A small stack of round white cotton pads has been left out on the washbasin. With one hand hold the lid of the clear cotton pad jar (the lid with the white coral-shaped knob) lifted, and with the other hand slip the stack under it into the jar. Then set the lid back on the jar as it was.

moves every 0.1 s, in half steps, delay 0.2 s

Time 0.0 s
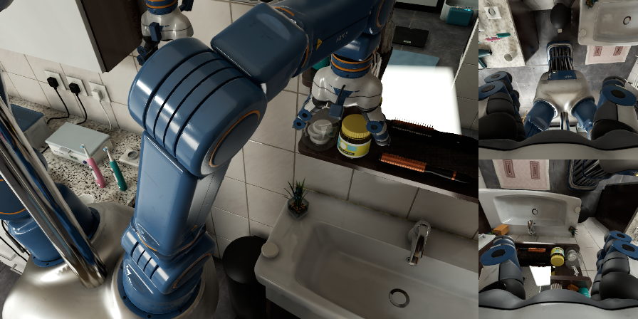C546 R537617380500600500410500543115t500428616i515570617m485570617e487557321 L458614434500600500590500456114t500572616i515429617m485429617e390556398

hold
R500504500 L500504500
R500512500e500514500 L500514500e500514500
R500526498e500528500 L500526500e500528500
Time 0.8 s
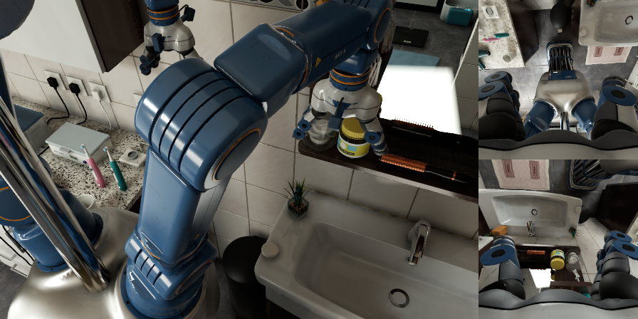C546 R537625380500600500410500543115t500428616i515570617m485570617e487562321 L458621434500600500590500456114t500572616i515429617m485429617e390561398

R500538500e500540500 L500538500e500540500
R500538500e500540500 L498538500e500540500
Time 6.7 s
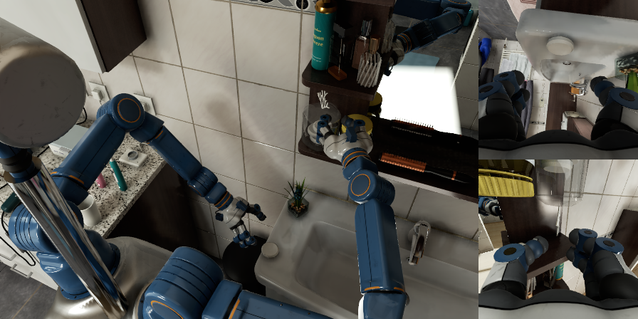C546 R549665434485503599401500485026t500475616i515523617m485523617e542680306 L495762425568565465535514593086t500555616i515446618m485446618e411665452

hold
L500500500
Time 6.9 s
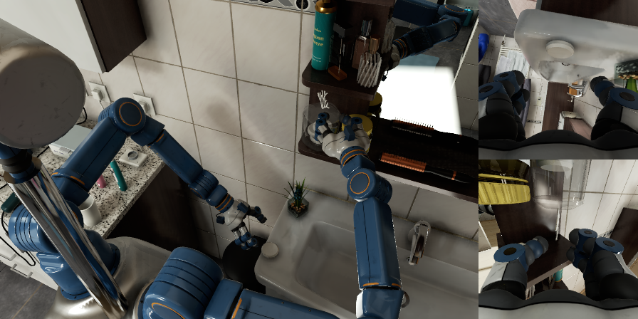C546 R549666437484501599401500484026t500475616i515523617m485523617e542683309 L495763425568564464534516593086t500555616i515446618m485446618e411668452

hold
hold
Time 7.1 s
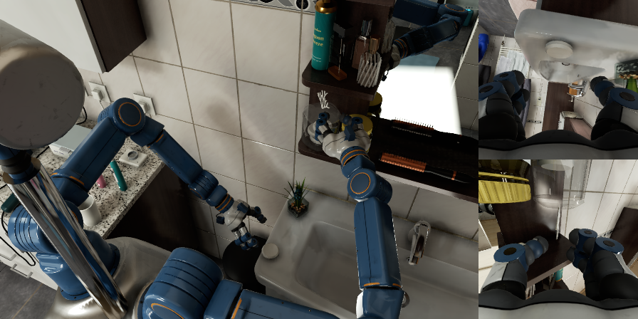C546 R549666436484500599401500484026t500475616i515523617m485523617e542682309 L495763425568564464534516593086t500555616i515446618m485446618e411668452

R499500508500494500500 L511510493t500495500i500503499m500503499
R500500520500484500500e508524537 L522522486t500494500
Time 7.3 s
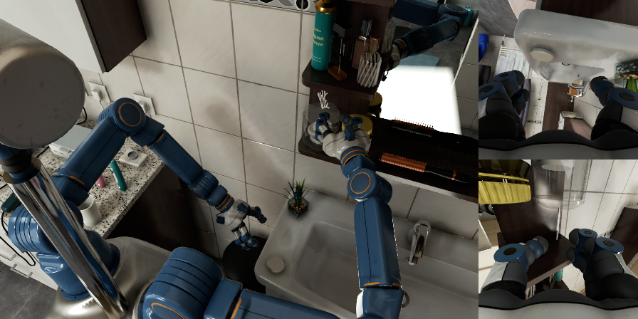C546 R549666437484500599401500484026t500475616i515523617m485523617e542682309 L495763425568564464534516593086t500555616i515446618m485446618e411668452

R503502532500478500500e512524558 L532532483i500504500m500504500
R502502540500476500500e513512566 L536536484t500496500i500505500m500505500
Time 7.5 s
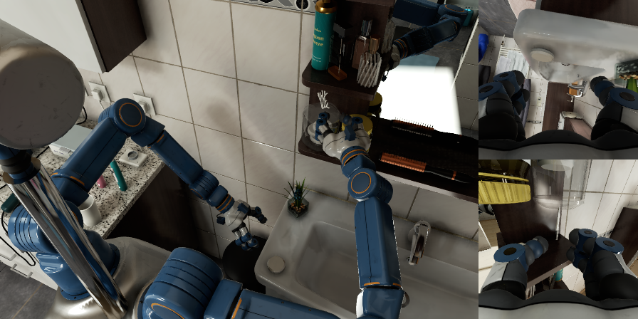C546 R549666437482500598402500482026t500475616i515523617m485523617e543684310 L496764424568564464534516593085t500555616i515447618m485447618e412669452

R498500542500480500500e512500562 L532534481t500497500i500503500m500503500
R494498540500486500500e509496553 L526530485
